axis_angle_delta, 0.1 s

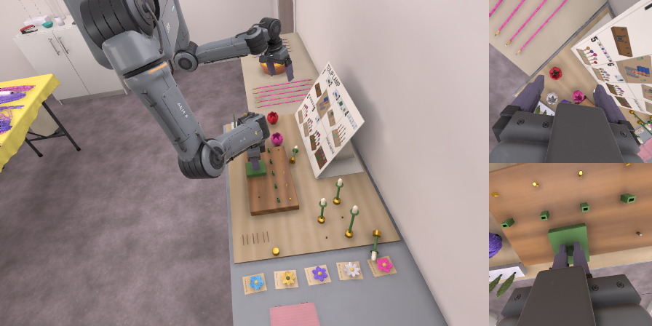R 254 -47 75, 0 0 -100, -1 -100 0, 14. L 424 281 263, 17 1 -99, 61 -78 10, 94. Base. Camera 257 -845 928, -4 69 -72, 99 -8 -13

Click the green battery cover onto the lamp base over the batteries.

right position: -0.1 0.0 -0.3; rotation: -0.05 0.99 0.09 0.1; gripper: 0.0
left position: 0.0 0.0 0.0
base: 0.0 0.0 0.0
